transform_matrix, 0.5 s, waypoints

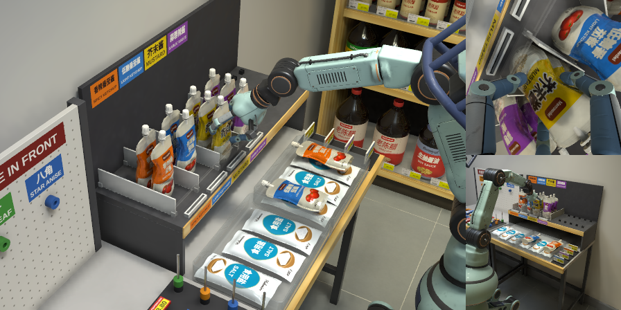R 627 52 270, 61 3 -79, 79 5 61, 56, tips 0 -36 147, 31 17 147, -31 17 147. Base. Camera 9 1290 1214, 34 -72 -60, -89 -46 4
matrix: -0.062 0.789 0.611 0.627 0.998 0.053 0.032 0.052 -0.007 0.612 -0.791 0.270; gripper: 0.056; thumb: 0.000 -0.036 0.147; index: 0.031 0.017 0.147; middle: -0.031 0.017 0.147
base: 0.000 0.000 0.000

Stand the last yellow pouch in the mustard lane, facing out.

matrix: -0.071 0.787 0.613 0.628 0.997 0.060 0.038 0.052 -0.007 0.614 -0.789 0.266; gripper: 0.054; index: 0.029 0.018 0.146; middle: -0.029 0.018 0.148
